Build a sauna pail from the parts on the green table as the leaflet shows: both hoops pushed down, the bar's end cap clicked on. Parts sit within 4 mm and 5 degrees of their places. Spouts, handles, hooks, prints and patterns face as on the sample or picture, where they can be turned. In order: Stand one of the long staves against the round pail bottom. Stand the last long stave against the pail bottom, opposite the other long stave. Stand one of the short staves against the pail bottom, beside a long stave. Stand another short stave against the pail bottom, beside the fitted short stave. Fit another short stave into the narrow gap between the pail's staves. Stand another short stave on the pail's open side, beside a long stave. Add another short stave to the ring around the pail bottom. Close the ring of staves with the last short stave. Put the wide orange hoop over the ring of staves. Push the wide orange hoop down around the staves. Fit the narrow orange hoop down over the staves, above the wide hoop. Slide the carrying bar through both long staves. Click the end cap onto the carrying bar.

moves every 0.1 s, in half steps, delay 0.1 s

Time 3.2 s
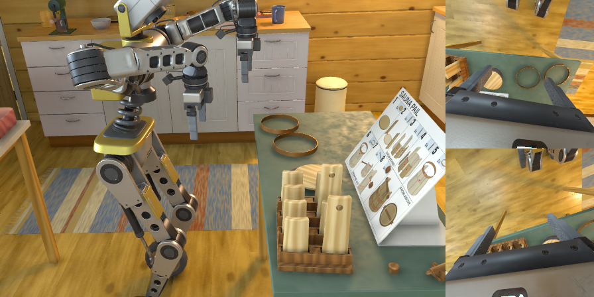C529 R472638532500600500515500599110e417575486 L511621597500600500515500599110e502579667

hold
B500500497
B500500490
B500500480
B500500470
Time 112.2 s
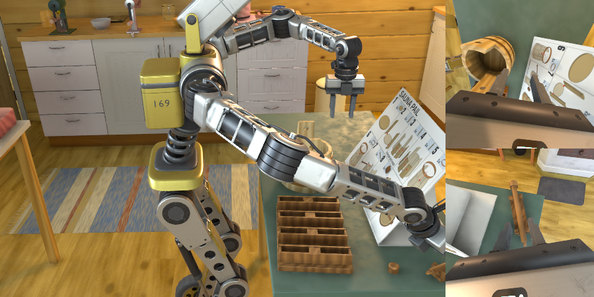C529 R619682445559579519539493408034e520609437 L583646563500600500599500490046e544585623

R508510502 L498496491500502500500
R515522506 L497490480500504500500
R523540509 L494482463500508500500
R527550508 L490474447500514500500
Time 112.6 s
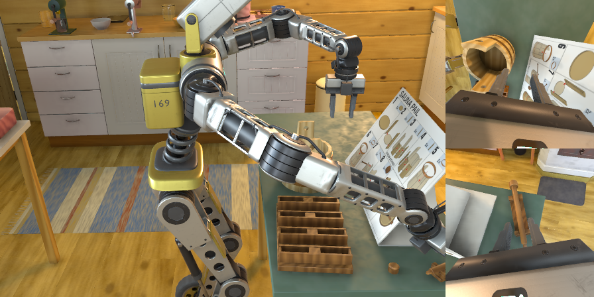C529 R620684445559579519539493408034e522611439 L583645561500600500599500488046e544584622

R521548508 L490470439500516500500
R513534504 L490472441500514500500
R506516502 L492478456500510500500
L498488472
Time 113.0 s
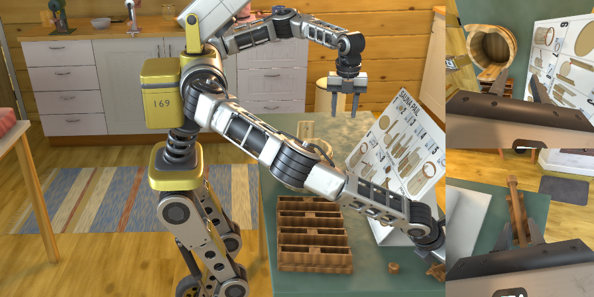C529 R625693447559579519539493408034e528618445 L581639549500600500598500478046e544582612

R500500500 L501494488
hold
hold
R500500500500500500466
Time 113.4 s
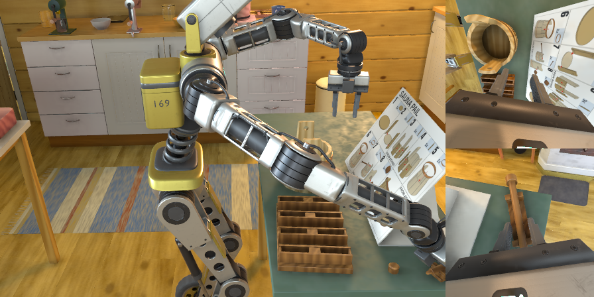C529 R625694447559579519539493408034e528619445 L580637545500600500597500476046e544582608

hold
hold
hold
R500498500
R500488500
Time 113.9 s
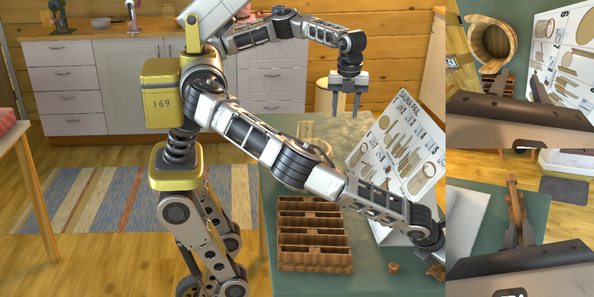C529 R625694447559579519539493408013e528619445 L580637545500600500597500476046e544582608

R498472499
R489448495500496500500
R476428489499490502500
R459416482499484504500
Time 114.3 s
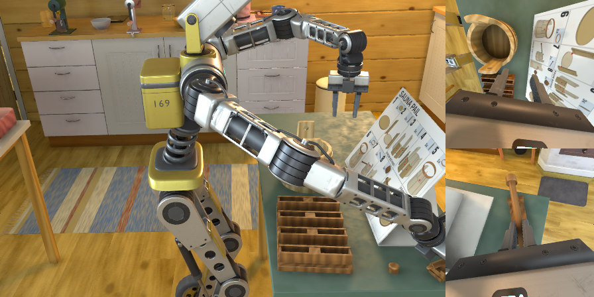C529 R624688446559579519540493408013e526615442 L580637546500600500597500476046e544582608

R448414477499480504500
R445414476499480502500
R444412478499478502500
R443412482499476504500
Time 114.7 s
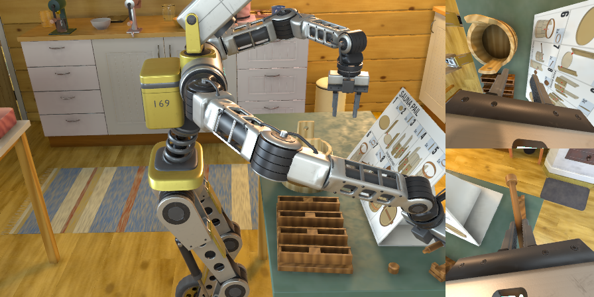C529 R616672442555580525549493413013e515606434 L580637546500600500597500476046e544582608

R441412489499474504500
R439416510499472504500
R439422532499470502500
R446442564499470502500
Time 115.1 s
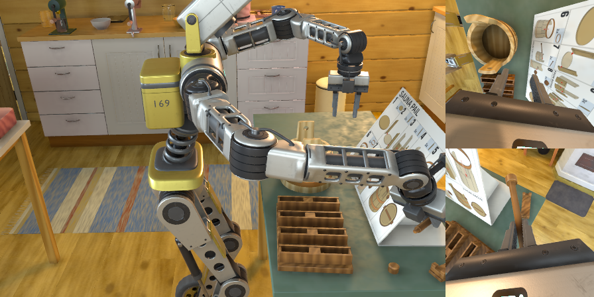C529 R602652440547581534566493425013e504602429 L580637545500600500597500476046e544582608

R456466587499472502500
R466488603502474501500
R472500606502478501500
R474504607502480501500e507494504
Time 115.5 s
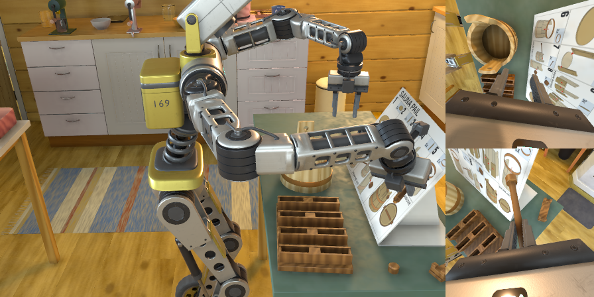C529 R592643457539582542579493440013e499601427 L580637546500600500597500476046e544582608

R472506606502478501500e509492505
R468506605504478499500
R466508605504478499500
R464508604502478499500
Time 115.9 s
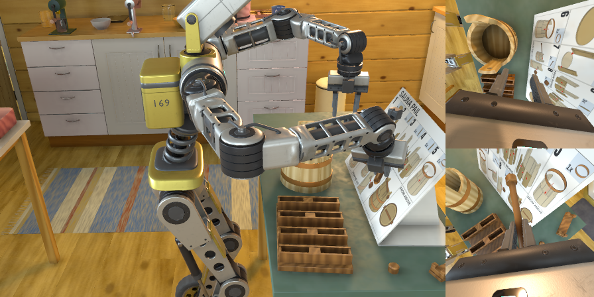C529 R586644479532581549588494453013e501601428 L580637546500600500597500476046e544582608

R463510602502478499500
R461508601504480499500
R463508600505480497500e532494513
R471504596503482497500e541490518
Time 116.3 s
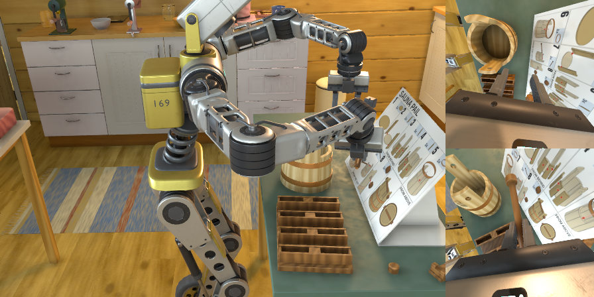C529 R579646499526580554593494465013e506601430 L580637546500600500597500476046e544582608

R482500586502486499500e546490521
R493498562e538492519
R499496539e525492513
R503496518
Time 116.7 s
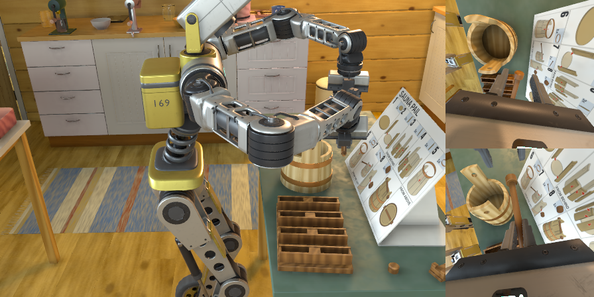C529 R574647518520579558597493476013e515599434 L580637546500600500597500476046e544582608

hold
hold
hold
hold
L500510500
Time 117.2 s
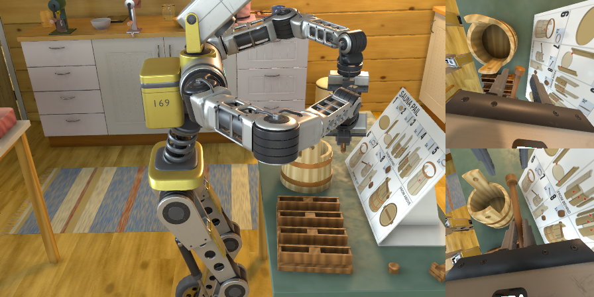C529 R574646521520579558597493476013e516598435 L580637545500600500597500476046e544582608

L500520500500502500500
L500534500
L500544500
L500540500
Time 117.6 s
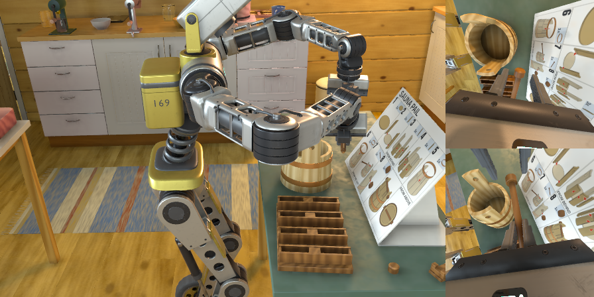C529 R574646521520579558597493476013e516598435 L580641545500600500597500475046e545584608

L500526500
L500512500
hold
hold
